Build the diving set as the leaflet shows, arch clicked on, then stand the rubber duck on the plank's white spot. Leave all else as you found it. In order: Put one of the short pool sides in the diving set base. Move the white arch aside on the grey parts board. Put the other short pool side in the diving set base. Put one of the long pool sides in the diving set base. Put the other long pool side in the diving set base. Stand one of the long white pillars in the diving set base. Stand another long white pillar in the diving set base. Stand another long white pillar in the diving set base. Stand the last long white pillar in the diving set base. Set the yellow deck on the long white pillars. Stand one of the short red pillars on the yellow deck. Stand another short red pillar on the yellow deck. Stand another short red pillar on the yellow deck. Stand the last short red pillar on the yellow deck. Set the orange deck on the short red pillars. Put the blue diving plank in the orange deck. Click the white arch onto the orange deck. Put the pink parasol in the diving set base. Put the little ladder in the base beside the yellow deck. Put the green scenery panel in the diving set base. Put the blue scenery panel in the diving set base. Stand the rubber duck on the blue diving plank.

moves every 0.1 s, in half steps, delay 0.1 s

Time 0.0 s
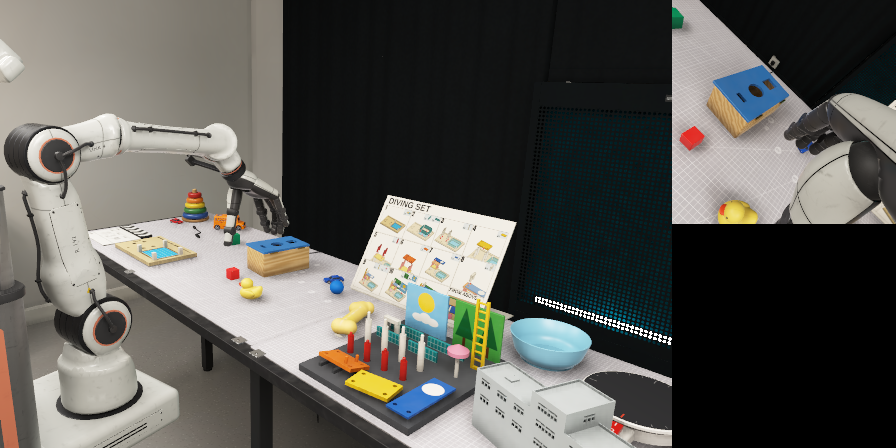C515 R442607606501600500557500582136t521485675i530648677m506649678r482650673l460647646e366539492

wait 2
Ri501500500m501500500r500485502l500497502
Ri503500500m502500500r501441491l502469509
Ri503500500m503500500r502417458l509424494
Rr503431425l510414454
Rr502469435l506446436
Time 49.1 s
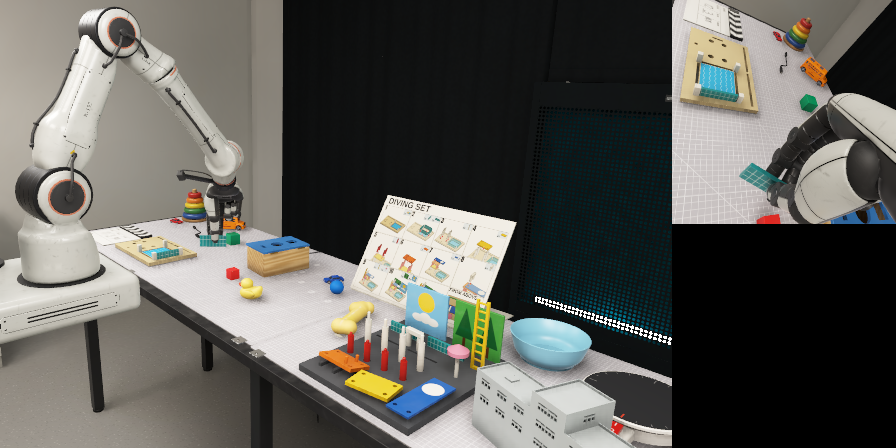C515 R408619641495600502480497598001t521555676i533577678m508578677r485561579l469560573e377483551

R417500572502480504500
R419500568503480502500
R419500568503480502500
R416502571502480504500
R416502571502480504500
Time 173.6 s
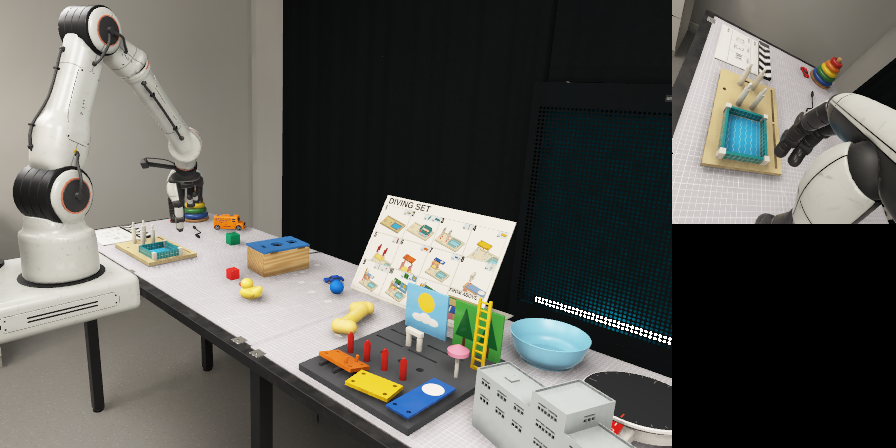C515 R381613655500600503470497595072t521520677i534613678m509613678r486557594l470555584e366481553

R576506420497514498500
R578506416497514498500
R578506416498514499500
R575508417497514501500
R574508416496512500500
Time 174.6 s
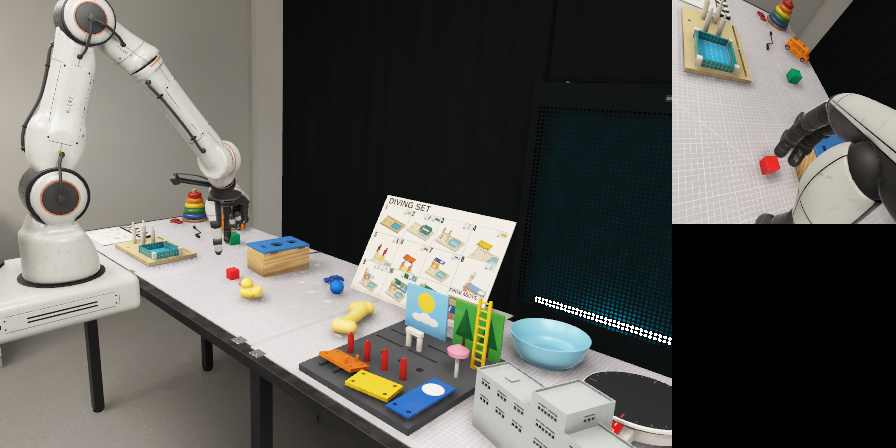C515 R421616611500600503495497600072t521519677i534613678m509613678r486557594l470555584e371478536

R572508415497514501500
R572508415497514498500
R570506414497512498500
R570506414497512498500
R571508412497514498500
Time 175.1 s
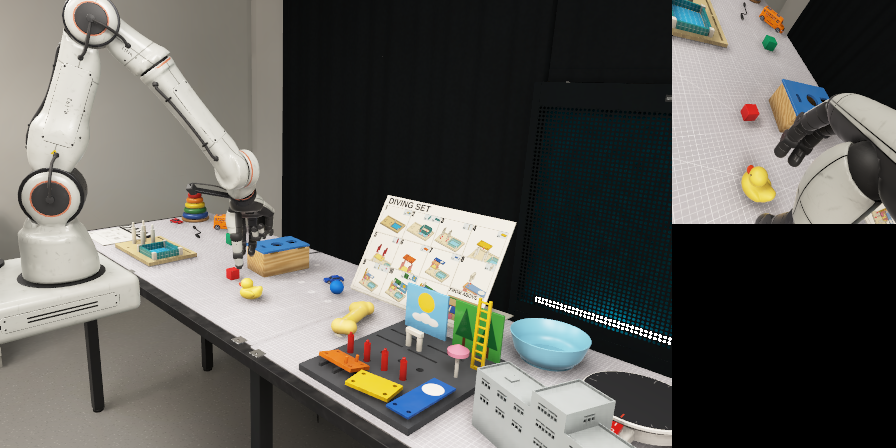C515 R440618588500600503508496600072t521519677i534613678m509613678r486557594l470555584e377479531

R569506416496514500500
R570506414496514500500
R570506411498514499500
R567506412498514499500
R568506410498514499500
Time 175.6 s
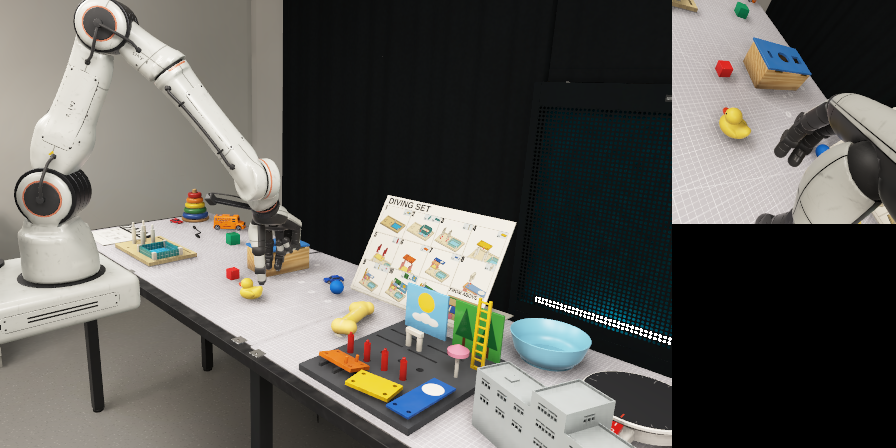C515 R459619565501600503520497598072t521519677i534613678m509613678r486557594l470555584e386482525

R566506413498514499500
R567506412496514500500
R564506412496514500500
R565506411498514499500
R561506413498512499500
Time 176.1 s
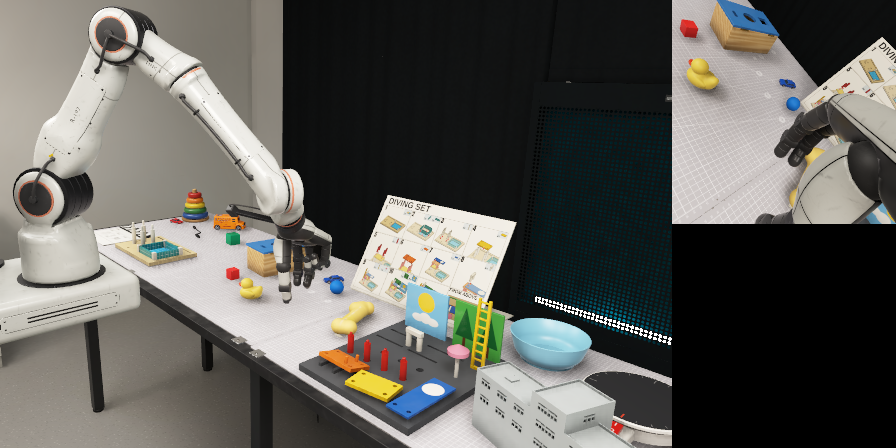C515 R478621541500600503533497594072t521519677i534613678m509613678r486557594l470555584e397487517

R562504409497514498500
R560504412498514499500
R558504411499514497500
R558506411499514497500
R557504408498514499500
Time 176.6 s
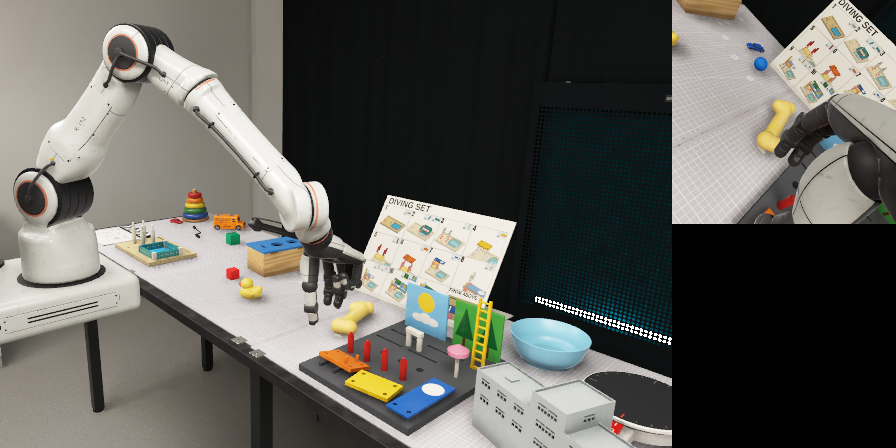C515 R495623516501600503545497589072t521519677i534613678m509613678r486557594l470555584e407495507

R558504411498514499500
R558504411497514498500
R555504412497512498500
R551508419499512497500
R546516427499512497500
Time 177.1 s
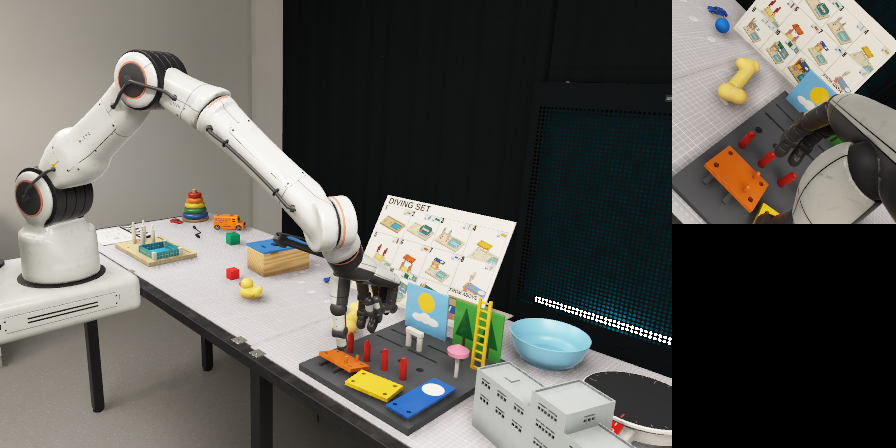C515 R511624492501600503556497583072t521519677i534613678m509613678r486557594l470555584e416508496

R529530455
R514542476497504498500
R504544493
R501536498
R499518502
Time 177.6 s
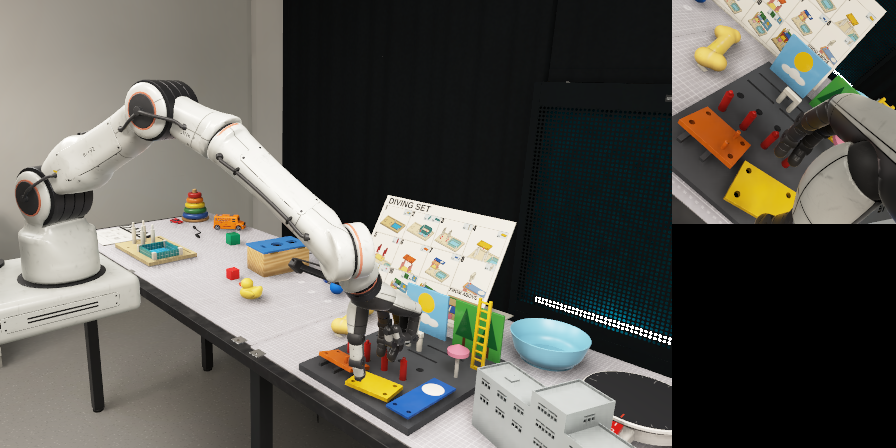C515 R518633480501600502561498580072t521519677i534613678m509613678r486557594l470555584e422519489

R499504502
hold
hold
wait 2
R496498502
R495498504
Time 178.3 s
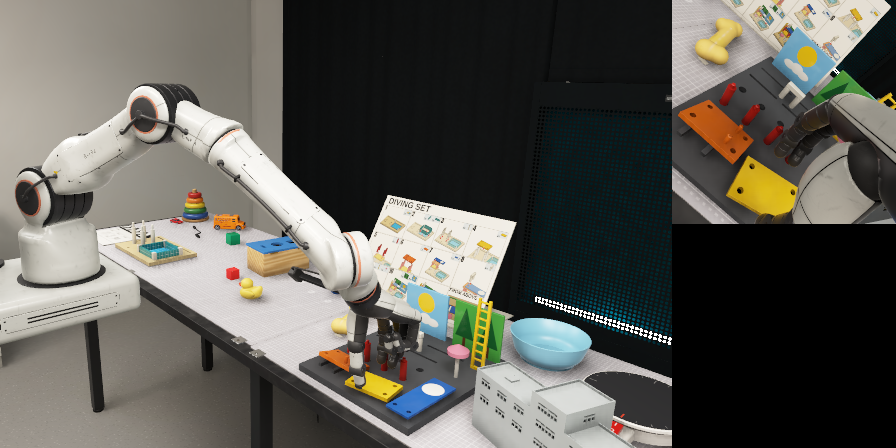C515 R518636480502600502561498579072t521519677i534613678m509613678r486557594l470555584e422520489

hold
hold
hold
R497508501
R497516501503500499500
R497522501
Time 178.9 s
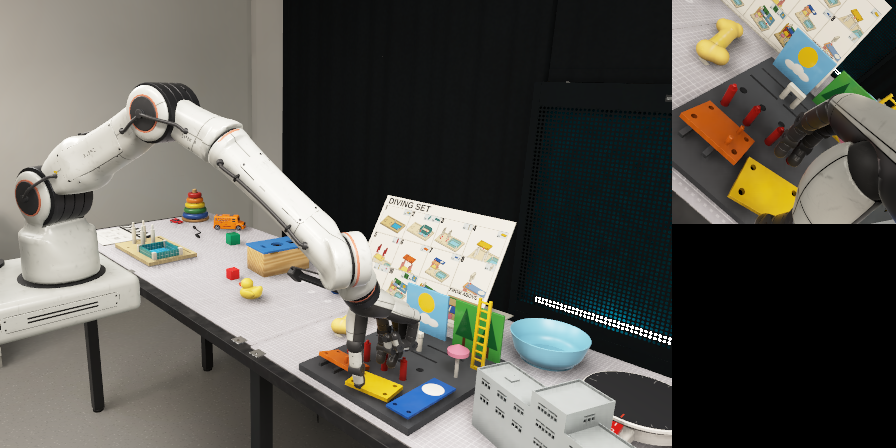C515 R518637480502600502561498580072t521519677i534613678m509613678r486557594l470555584e422520489

R497522501
R497524501
R497520501
R498510499
hold
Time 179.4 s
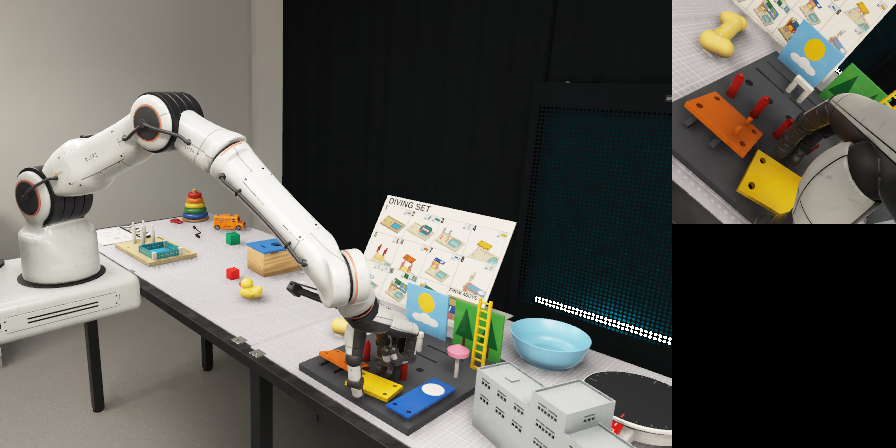C515 R518643480502600503561497579072t521519677i534613678m509613678r486557594l470555584e424523488

hold
Rt500505500i500497500m500497500
Rt500507500i500495500m500495500
Ri500495500m500495500
Rt500505500i500495500m500495500
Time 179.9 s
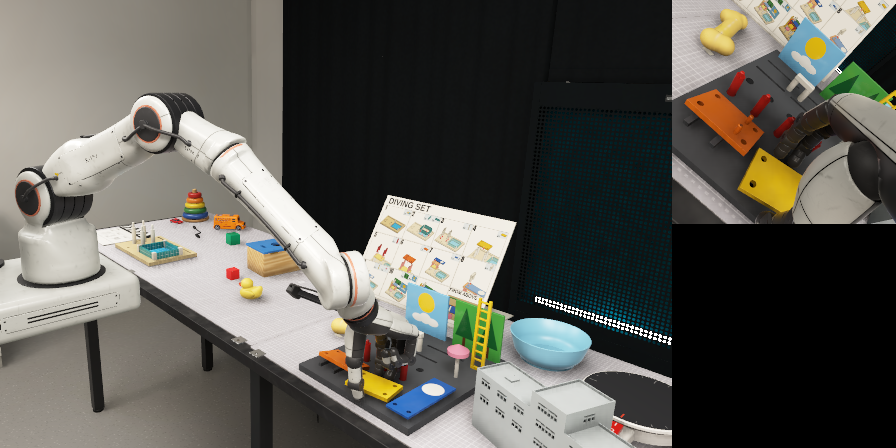C515 R518644480502600503561497579066t521523677i534610678m509610678r486557594l470555584e424524488

Rt500499500i500494500m500495500
Ri500494500m500495500
Ri500494500m500495500
Ri500494500m500495500
Ri500494500m500495500
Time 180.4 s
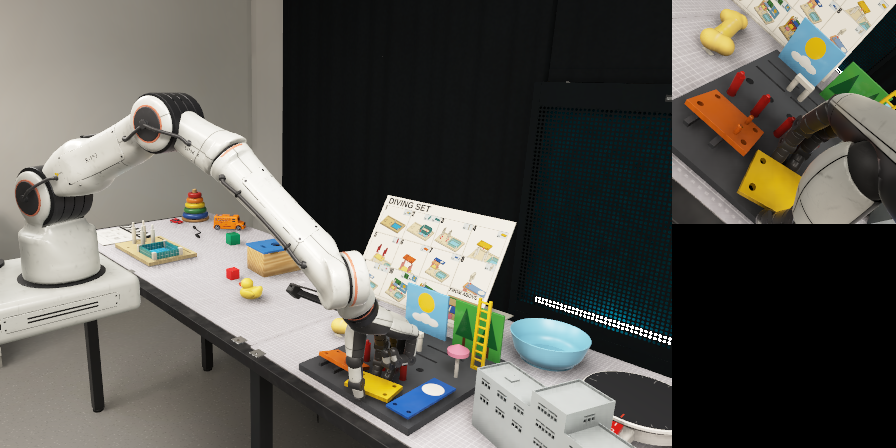C515 R518644480502600503561497579057t521524677i534602678m509603678r486557594l470555584e424524488

Rt501502500i500499500m500499500
Rt501509499i499498499m500498499r500500499
Rt501515498i499496498m500496498r500500496l500501497
R499498502t501518497i499492498m500493497l501500496
R499486502m500493498r500500496l501501496
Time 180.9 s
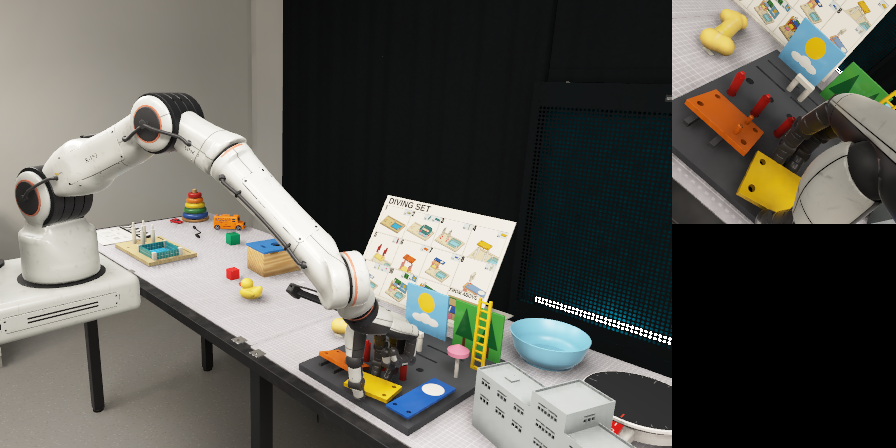C515 R518644480502600503561497579054t521524677i534599678m509600678r486557592l470555583e424524488

R499474502i499491498m500493498r500500496l501501496
R497468501r500500496
R497472501r500501496l500501497
R497482501i499491499r500501496l500501497
hold
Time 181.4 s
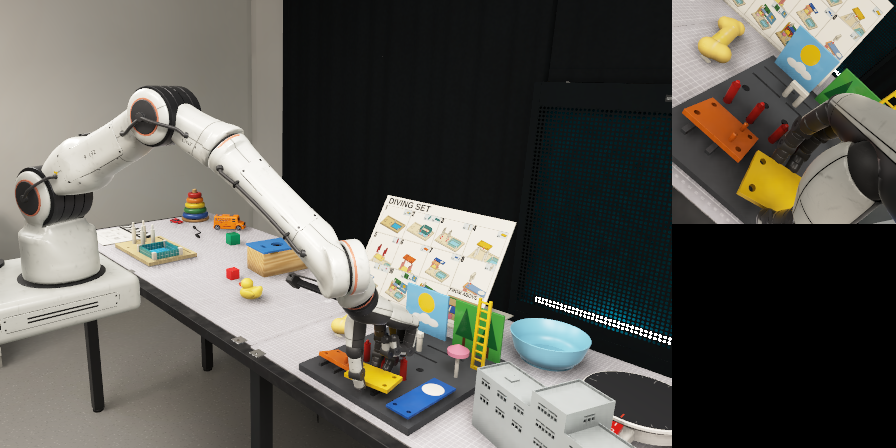C515 R518638480502600503561497579053t521525676i534599678m509600678r486557586l470557577e422520489

Rr500501496l500501497
hold
R500494500
R500480500r499502498l500501499
R498462503
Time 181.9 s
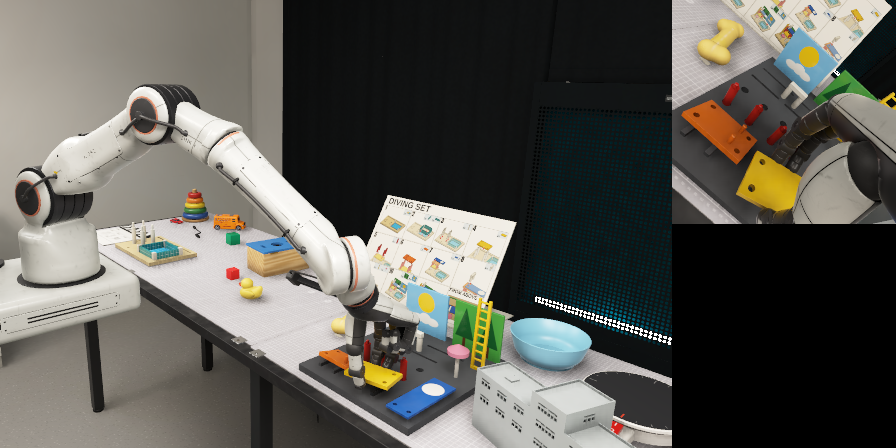C515 R518637480502600503561497579053t521525676i534599678m509600678r486559581l469558573e422520489

R488440516497500501500
R477430535496500502500
R462440559497502505500
R449458581497502505500
R444468590494502506500
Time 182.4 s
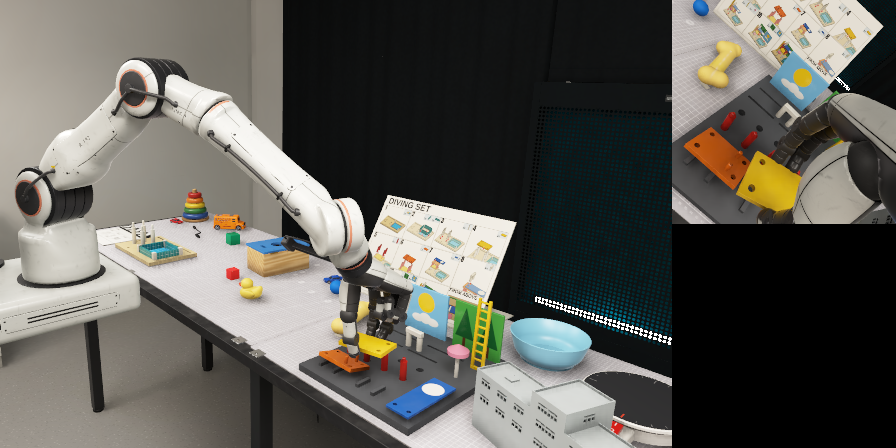C515 R513623487501600501561499579053t521525676i534599678m509600678r486560580l469559573e415508495

R443470592496502507500
R444470594496500507500
R443470592496500507500
R444470590496502507500
R444472590496502507500
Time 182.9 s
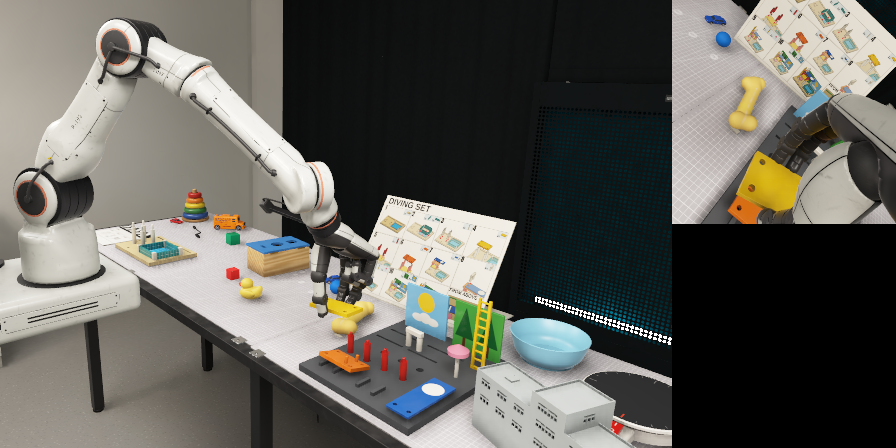C515 R498615512496600496563506578053t521525676i534599678m509600678r486560580l469559573e402491509

R440474592496500507500
R440476588497500505500
R439478590497502505500
R438480589497502505500
R435482589
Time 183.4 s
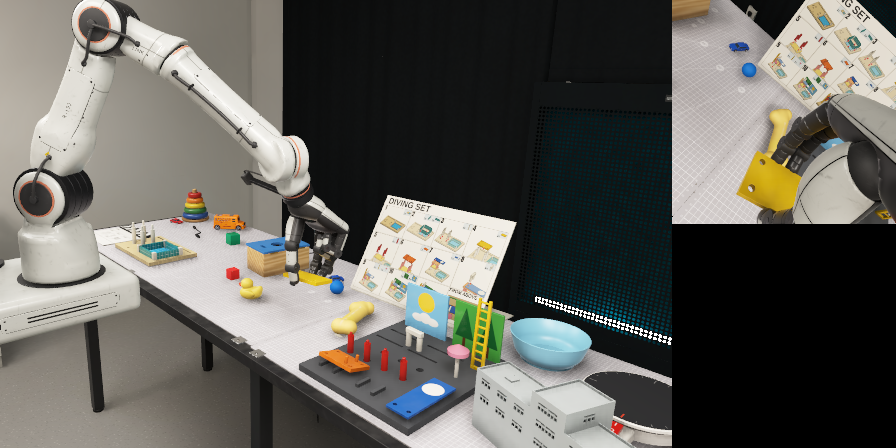C515 R482609536492599492564512576053t521525676i534599678m509600678r486560580l469559573e386482520

R437482586500502504500
R436484588500502504500
R436486588
R435488585499502502500
R433488585
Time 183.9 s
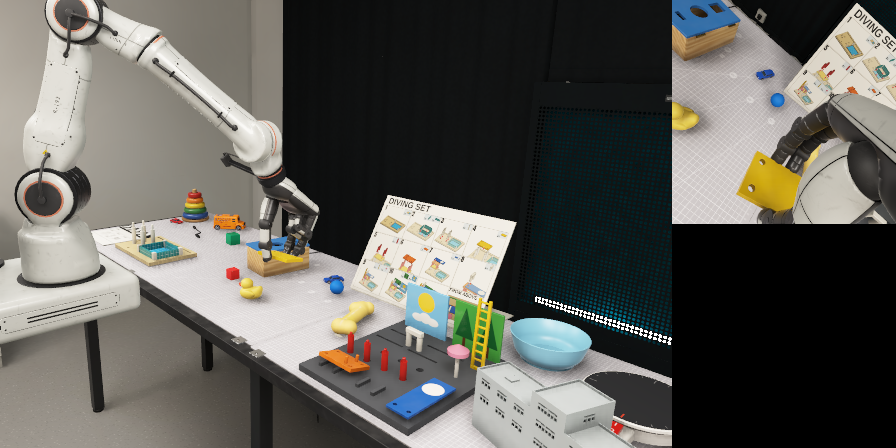C515 R465605561489599490565515575053t521525676i534599678m509600678r486560580l469559573e371477526

R434490584501502503500
R435492582501502503500
R432492583501502503500
R431492584
R430494586501502503500
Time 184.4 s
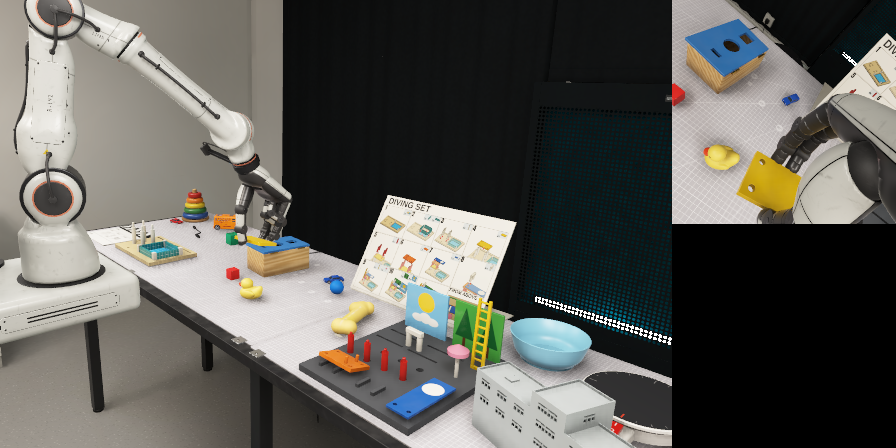C515 R447602584488599488566517573053t521525676i534599678m509600678r486560580l469559573e360476527

R430494586
R429496583502502501500
R431498580
R430498582502504501500
R429498583
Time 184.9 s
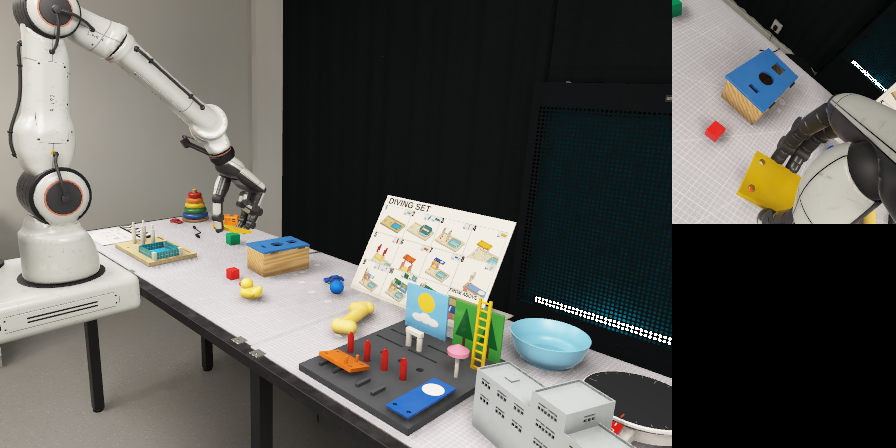C515 R428601607488598488567517572053t521525676i534599678m509600678r486560580l469559573e357475527

R429498583503502499500
R431500580504502500500
R427502582504502500500
R430502582504504500500
R430504577
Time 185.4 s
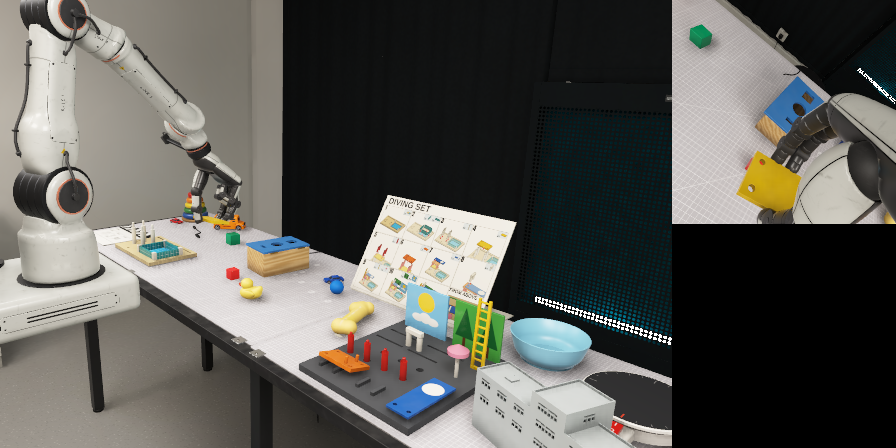C515 R409601631489599489569516571053t521525676i534599678m509600678r486560580l469559573e358476534

R429504579504502500500
R427506580504502498500
R429506576504502498500
R428508573505502499500
R427510575505502499500
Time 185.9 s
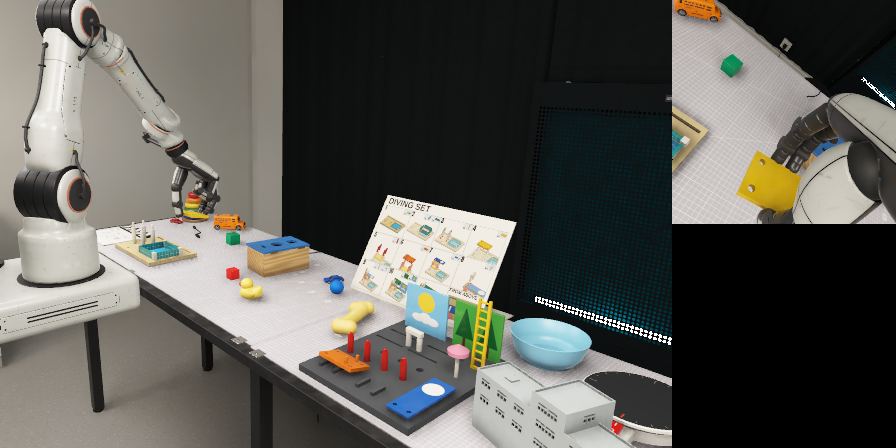C515 R389603653490599491571513569053t521525676i534599678m509600678r486560580l469559573e358479547

R425512574505502499500
R424514576507502497500
R425516571507502497500
R426518570508500495500
R423518570508500495500
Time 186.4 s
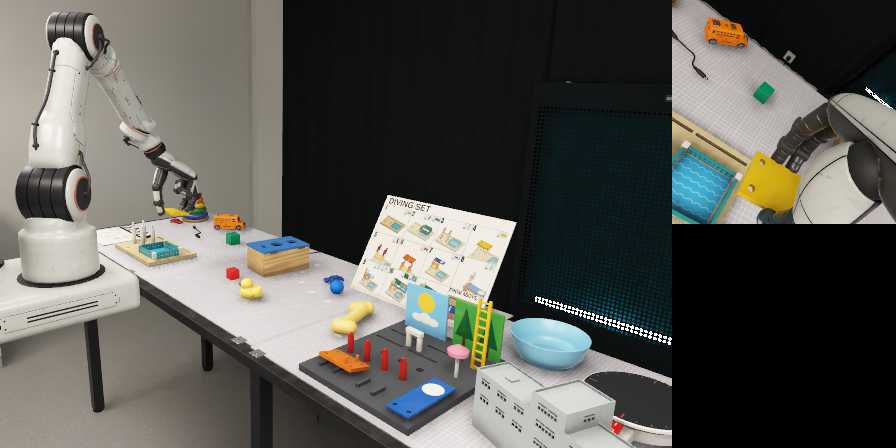C515 R369607674493600494573509568053t521525676i534599678m509600678r486560580l469559573e353485564

R424520569508502495500
R424520569508502495500
R424520569508502495500
R424520569508502495500
R427522564508500495500
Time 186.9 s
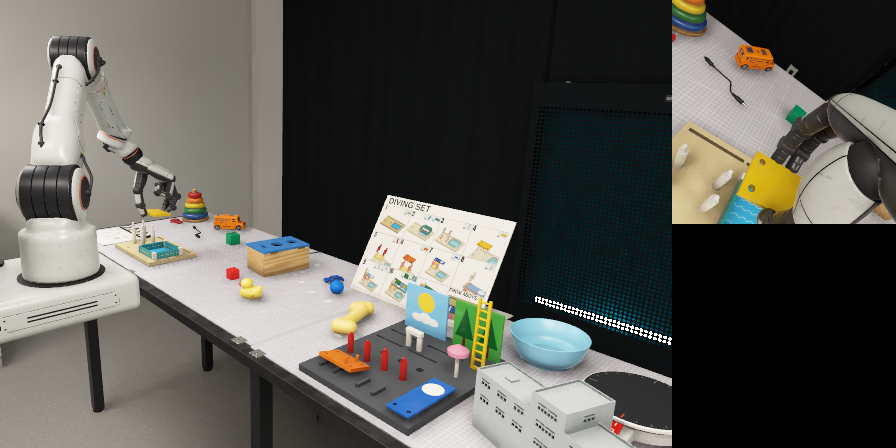C515 R348613695498600500574501567053t521525676i534599678m509600678r486560580l469559573e343497581

R437526555508500495500
R456530539
R476532521504500500500
R494530506
R501518498
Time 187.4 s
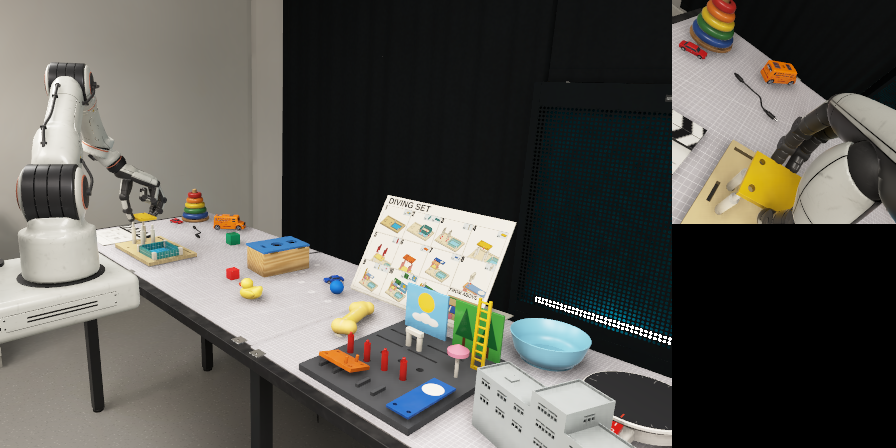C515 R333622709502600503575496566053t521525676i534599678m509600678r486560580l469559573e334511592

hold
R502498497
hold
hold
hold
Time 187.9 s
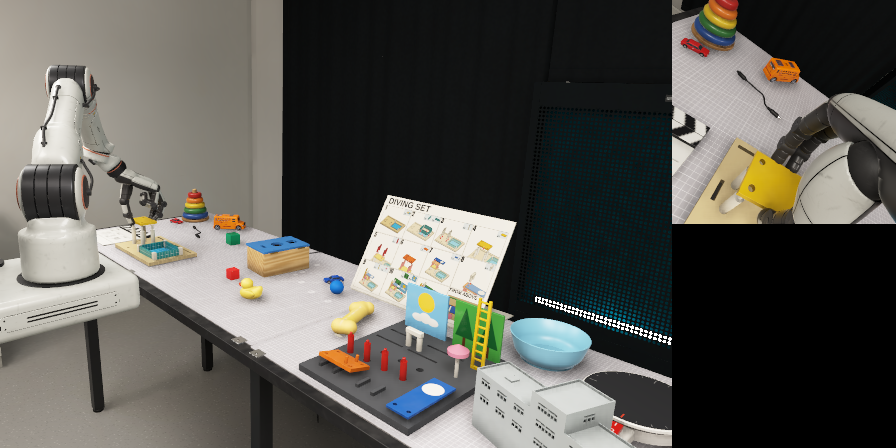C515 R333624709502600504575496566053t521525676i534599678m509600678r486560580l469559573e334512592

hold
hold
R503496495
hold
hold
R501498498
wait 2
R498500499502500501500
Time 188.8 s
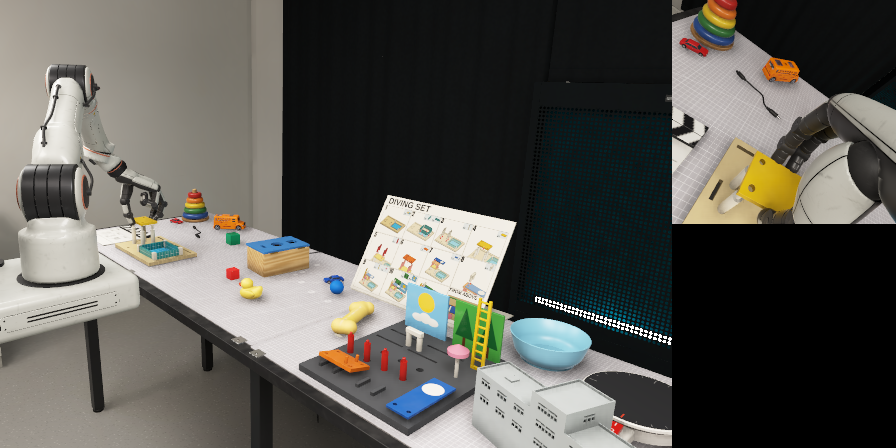C515 R334624708502600504575496566053t521525676i534599678m509600678r486560580l469559573e334511592

R496502500502498504500
R496502500
R499502497
R499502497
R499504497
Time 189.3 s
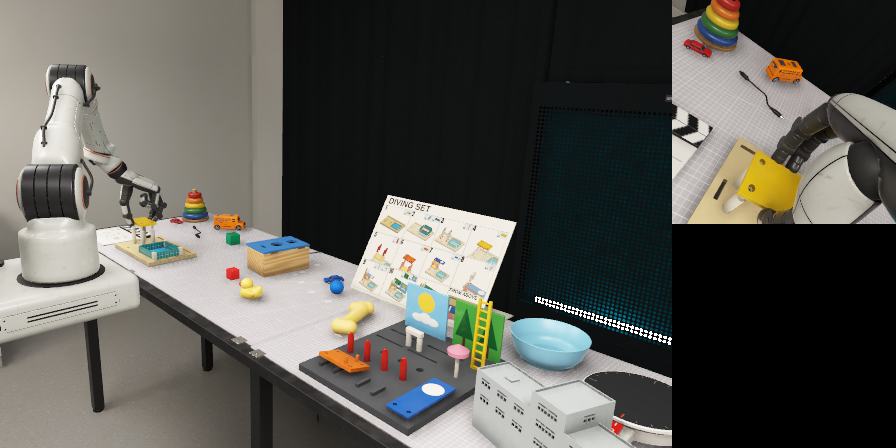C515 R333625709500600505574497567053t521525676i534599678m509600678r486560580l469559573e334511592

R501504498
R502506497
hold
R499500497
hold
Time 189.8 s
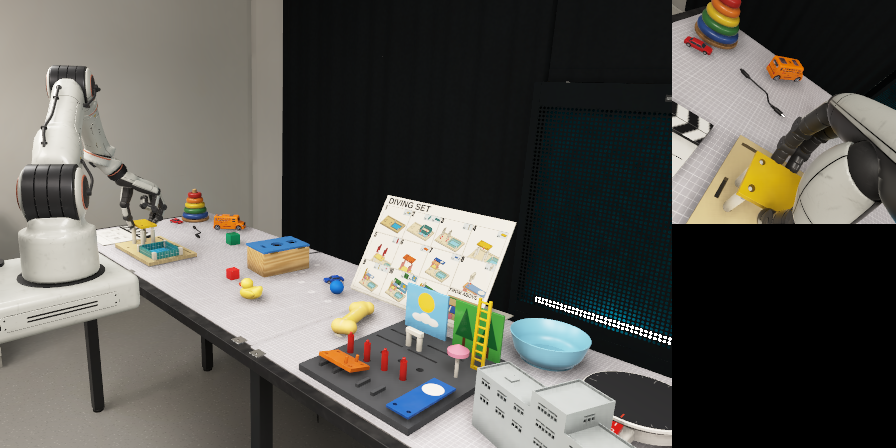C515 R333627708500600505574497567053t521525676i534599678m509600678r486560580l469559573e334512593

hold
R501504498
R501510498
R501514498
R501512498t501512498i500493498m499495499
Rt500504500i500498500m500498500
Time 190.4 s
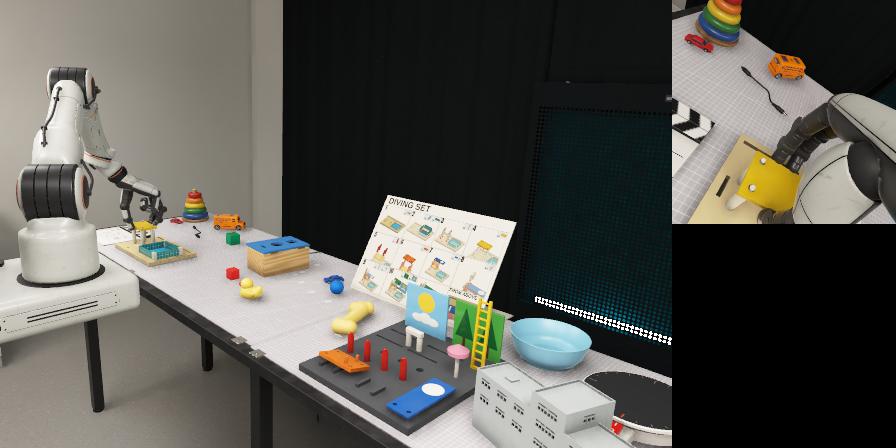C515 R333629709500600505574497567053t521525676i534599678m509600678r486560580l469559573e334513593

Rt500499500i500501500m500501500
Rt500499500i500502500m500502500
Rt500499500i500502500m500502500
Rt500498500i500503500m500502500
Rt500495500i500507500m500507500r500499502l500499502
Rt500493500i500512500m500511500r501496504l500500504
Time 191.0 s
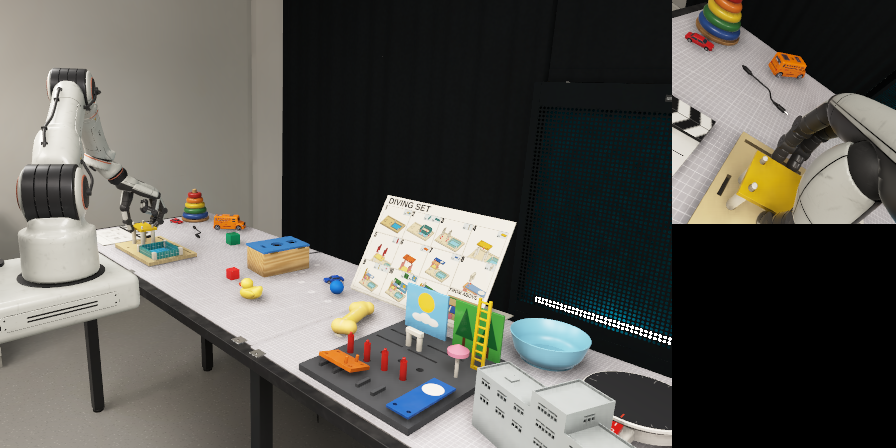C515 R333630709500600505574497567059t521522677i534602679m509603678r486560580l469559573e334513594

Rt501496500r500498508l501497507
Rt501500500r500499506l501499504
R499498497t501503500r500500504l501498506
Rr500500503l501498504
Rr500500503l501498504
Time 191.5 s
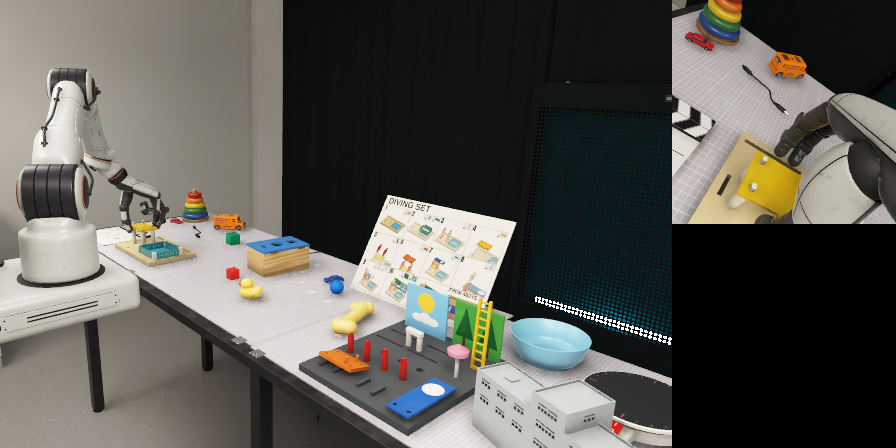C515 R333630709500600505574497567073t522519677i534613678m509613678r486557588l469556581e334513594

Rr500500503l500500502
Rr500500503l500500502
R501494498r500500503
R501480498
R502462497
R513438487
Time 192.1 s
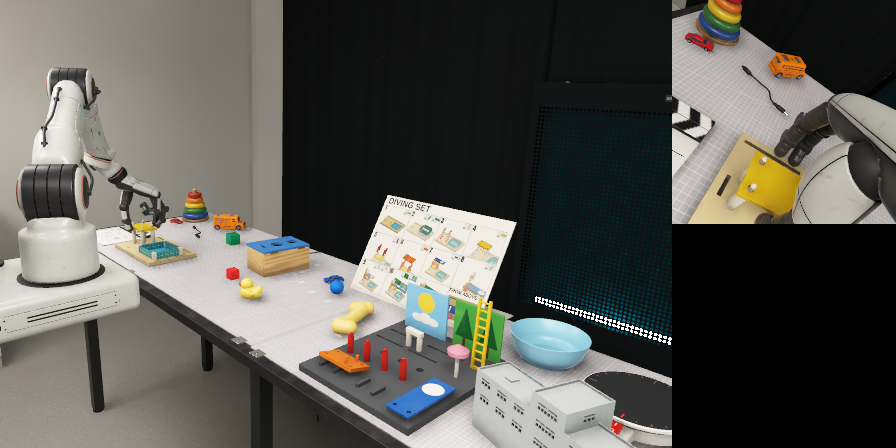C515 R333629709500600505574497567072t522520677i534613678m509613678r486557593l469555585e334513593

R529428475497500501500t500503500i500496500m500497500
R553442457493498503500t500508500i500491500m500491500
R574468442492498505500t500512500i500487500m500488500
R585484432491500507500t499511500i499487500m500488500
R586486430491500507500t500510500i499486500m500488500
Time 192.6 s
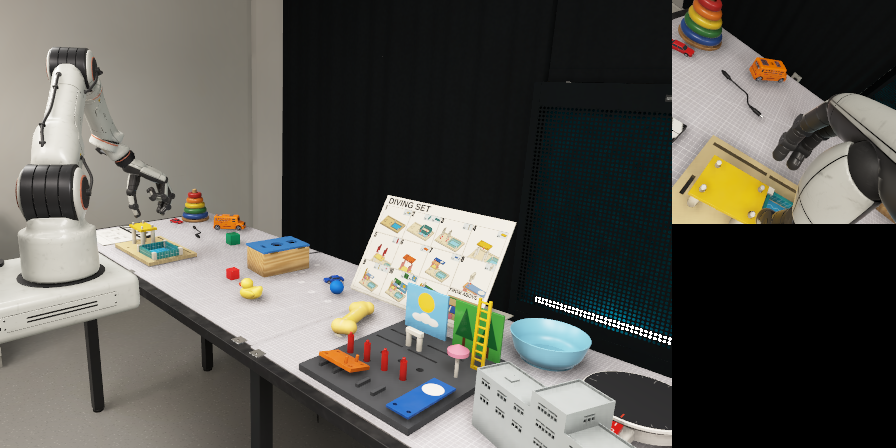C515 R344615700498600502574500567056t522527677i534605679m509605678r486557594l469555585e341500584

R584486434490500506500t500509500i500493500m500489500
R585486432490500506500t500509500i500494499m500495500
R584488429492500505500t500500499i500496499
R584490429492500505500t500504499i500495499m500497499r500500498l501501498
R582490430491502504500t500503500i500499500m500498500r499500500l501500500
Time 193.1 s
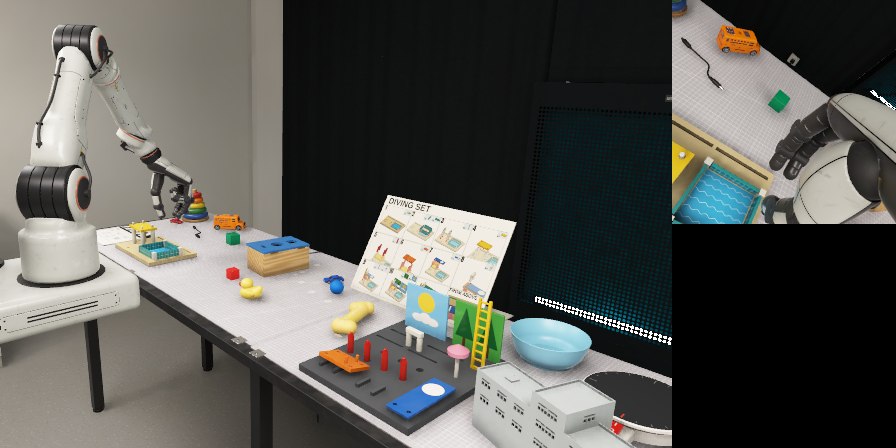C515 R367612681492600495573509567030t522540676i533591678m509592678r486557594l469555585e352489571

R581492427492502502500t500505500i500499500m500498499r500500499l500500499
R580492424495500501500t500509498i499497499m500496498r500501497l500501497
R579494426496500502500t500499500i500501500m500499500r500500501l500500501
R580496424495500501500t500498501m500501501
R578496423495500501500l500500502
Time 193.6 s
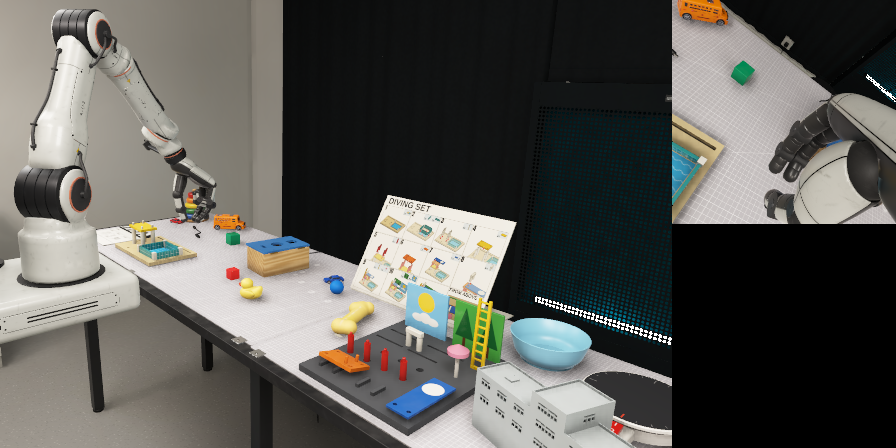C515 R389610661489599490573515567019t522547675i533587677m509587676r486557591l470556582e359482558

R578496421l501500500
R575498421497500501500m500501500
R575500421
R575500421496500500500
R576500420
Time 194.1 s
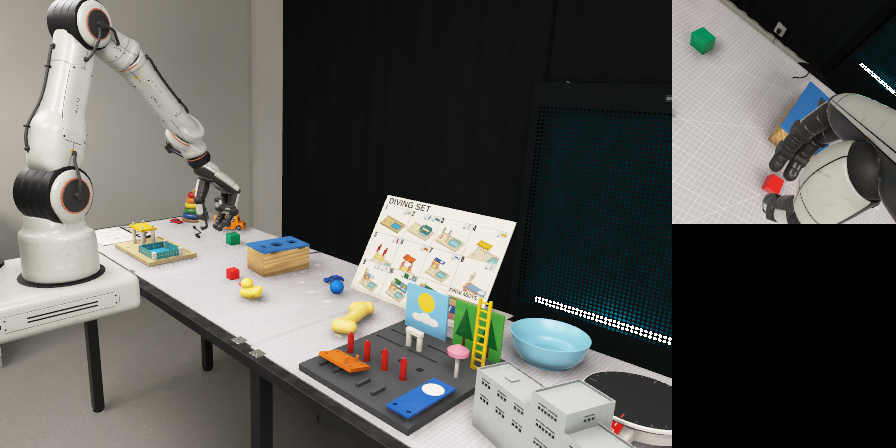C515 R409610640487598488573518566026t521543677i533589678m509590678r486557594l470556584e363479546

R573500420
R573500420498500499500
R575502417
R573502420
R573502418498500499500
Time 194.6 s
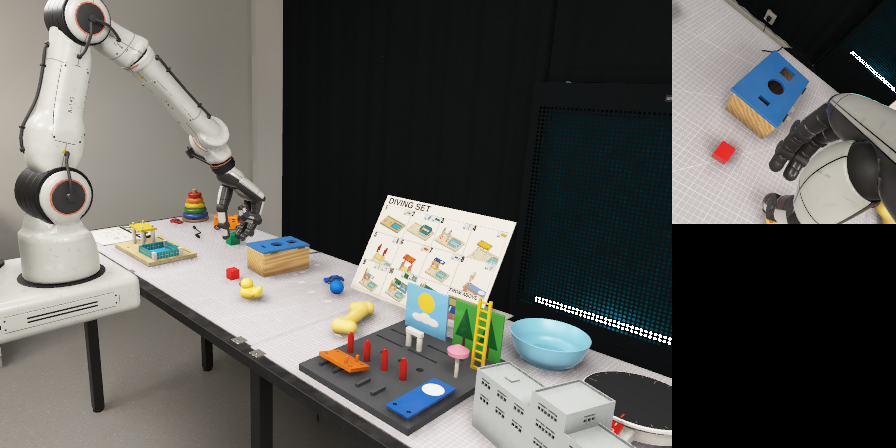C515 R430611618487598487573519566026t522543677i533589678m509590678r486557594l470556584e366477538

R572502419
R572504419
R570506418499498497500
R570506418
R571506417500500496500
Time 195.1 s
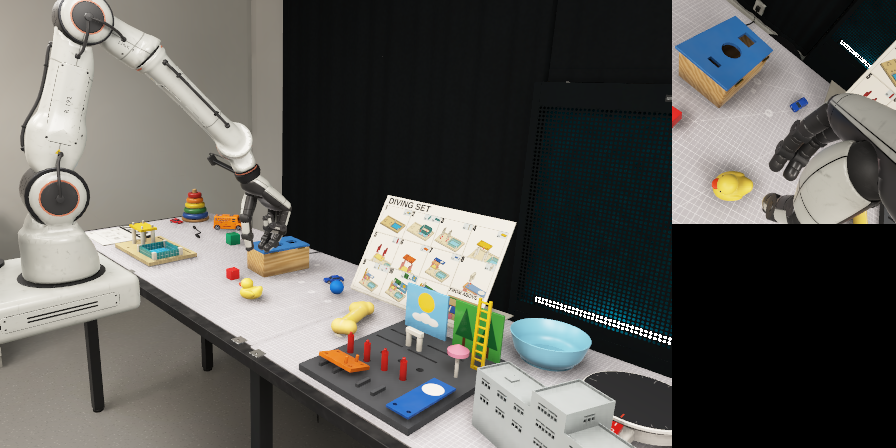C515 R450612596487598487572519566026t522543677i533589678m509590678r486557594l470556584e370478535

R569508416
R567508415502500497500
R569508416
R565510415500500496500
R565512415501500494500
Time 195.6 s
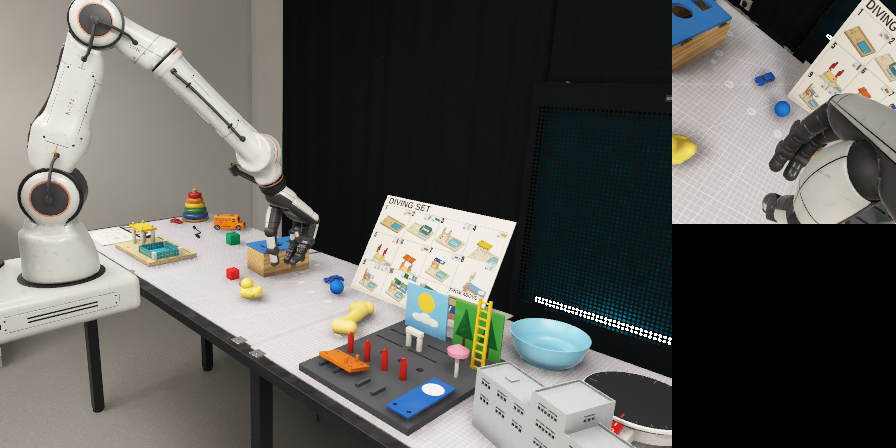C515 R469614573488599489573516567026t522543677i533589678m509590678r486557594l470556584e380480531

R565512411504500493500
R562514411503498495500
R561514413504500493500
R560516412504500493500
R559516409504500493500
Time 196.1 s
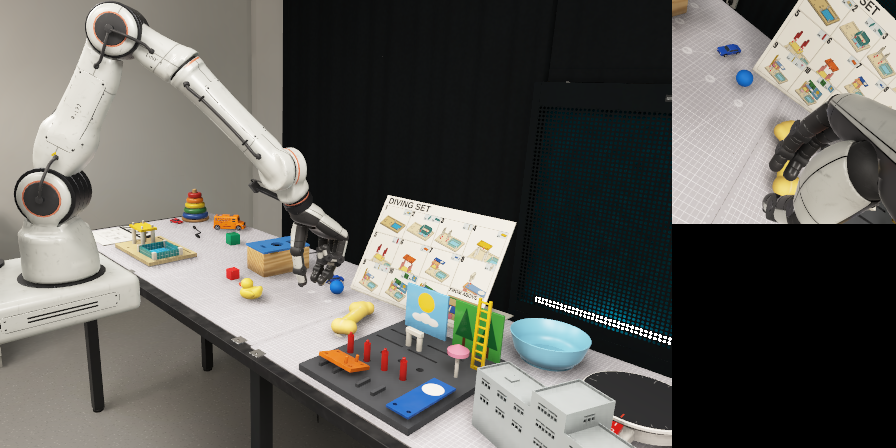C515 R487618549493599492573511567026t522543677i533589678m509590678r486557594l470556584e392484525

R561516410506500494500
R559514414507500492500
R555516416505502491500
R547522426504502493500
R535528446
